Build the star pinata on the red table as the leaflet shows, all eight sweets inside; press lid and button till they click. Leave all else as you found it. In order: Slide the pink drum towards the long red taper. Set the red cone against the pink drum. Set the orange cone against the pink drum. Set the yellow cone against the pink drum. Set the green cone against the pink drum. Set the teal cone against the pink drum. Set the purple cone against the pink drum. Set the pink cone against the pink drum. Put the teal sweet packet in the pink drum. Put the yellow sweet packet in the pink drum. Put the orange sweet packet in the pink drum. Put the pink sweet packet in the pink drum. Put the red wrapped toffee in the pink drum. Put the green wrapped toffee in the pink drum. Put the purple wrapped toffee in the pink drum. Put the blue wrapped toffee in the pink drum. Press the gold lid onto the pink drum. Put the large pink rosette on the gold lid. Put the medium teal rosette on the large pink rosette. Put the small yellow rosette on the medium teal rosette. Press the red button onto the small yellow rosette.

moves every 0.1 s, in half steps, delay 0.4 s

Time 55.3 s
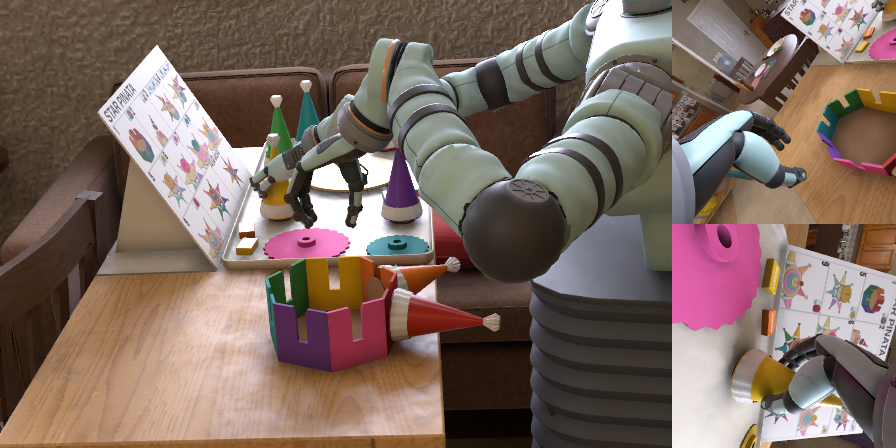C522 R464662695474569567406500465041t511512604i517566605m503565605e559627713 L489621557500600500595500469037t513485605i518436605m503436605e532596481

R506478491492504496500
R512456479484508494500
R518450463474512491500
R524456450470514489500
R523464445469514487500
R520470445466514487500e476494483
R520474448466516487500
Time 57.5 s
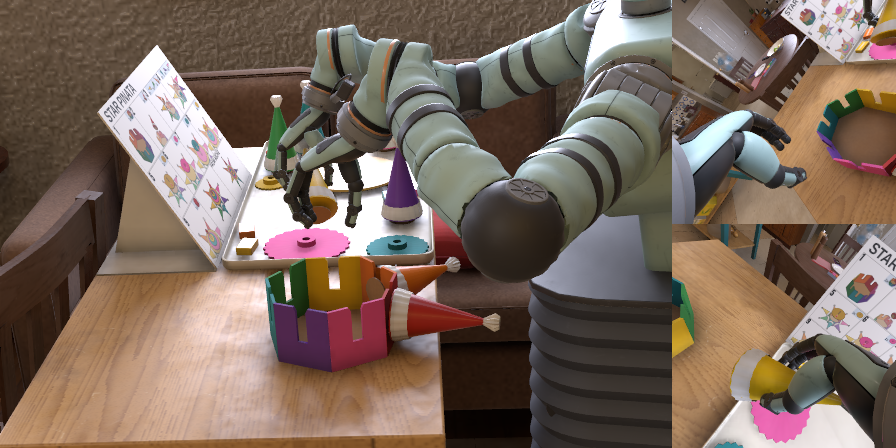C522 R480643647522594474403523502040t513512604i518566605m503564605e547626702 L489621557500600500595500469037t513485605i518436605m503436605e532596481

R522494441466514487500e506532474
R521498442469514487500e509532474
R517508454476512490500
R512514468484508494500
R506510484492504498500
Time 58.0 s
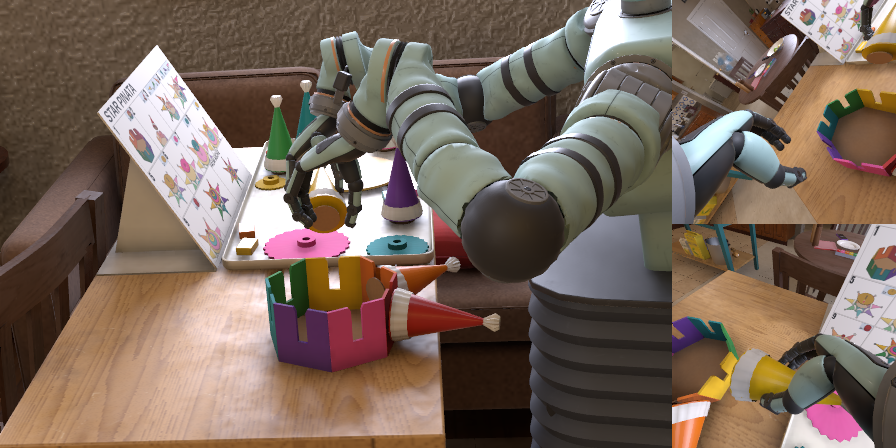C522 R485641631527578444407536506040t513512604i518566605m503564605e547630697 L489621557500600500595500469037t513485605i518436605m503436605e532596481

hold
hold
hold
R502508499496496501500t501520496i499485497m501496499
R500518493490494500500t501521496i499484497
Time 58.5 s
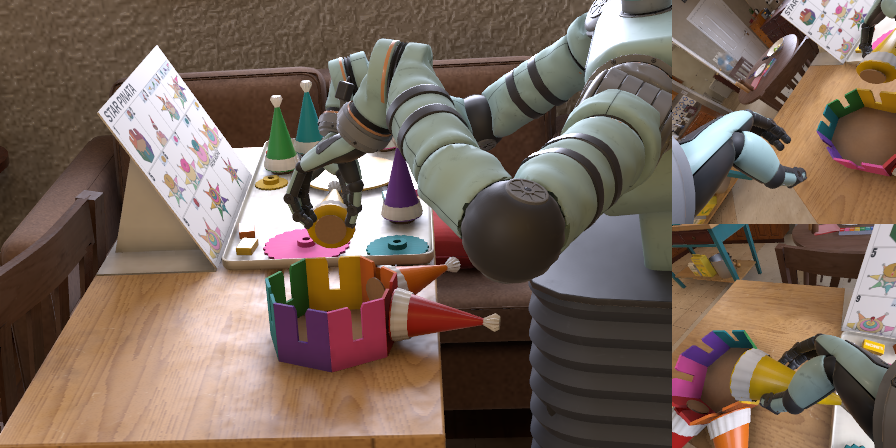C522 R487644621527566430410544507040t513512604i518566605m503564605e549637692 L489621557500600500595500469037t513485605i518436605m503436605e532596481

R500516490t501522496i499483497m501495500
R502514492
R503512493
R503514498
R503522501
R503532501
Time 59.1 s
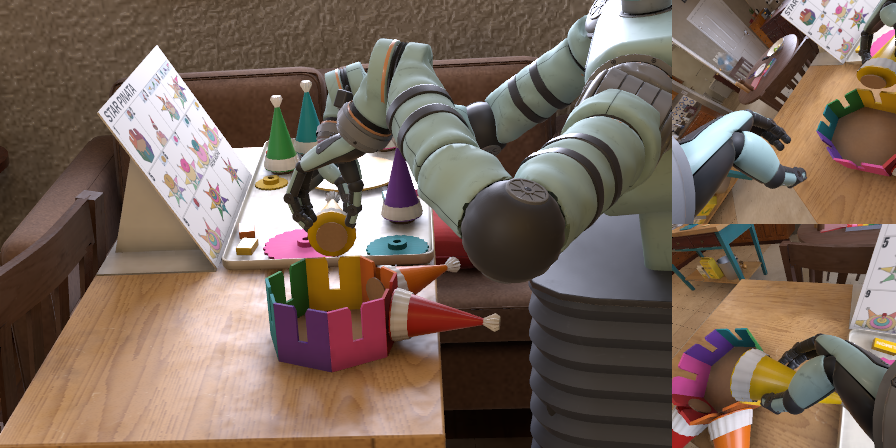C522 R487647619529563428410544502040t512513604i518565605m504564605e551641690 L489621557500600500595500469037t513485605i518436605m503436605e532596481

R503542501
R504546502e519528485
R502542503t503521495m500494498
R504538502
R511522502498508501500
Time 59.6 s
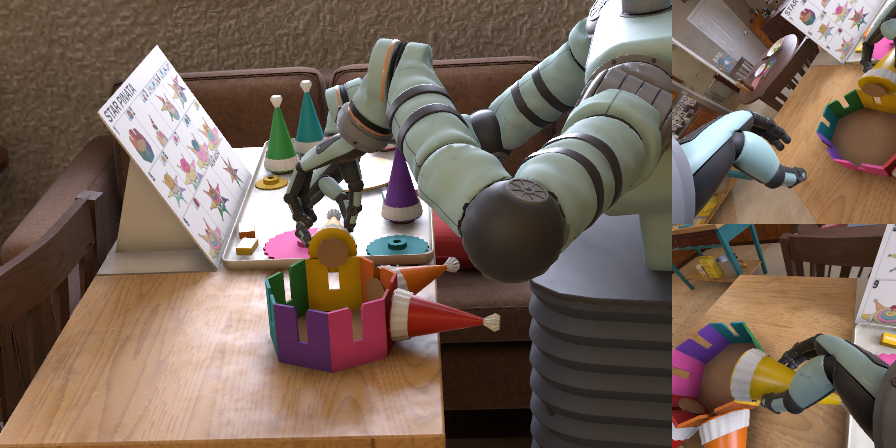C522 R487654618529563428410544502040t512513605i518565606m504564606e554644688 L489621557500600500595500469037t513485605i518436605m503436605e532596481

R521510502498518501500
R532502500500526500500
R542498498500532500500
R544496494500534500500
R543496492500536500500
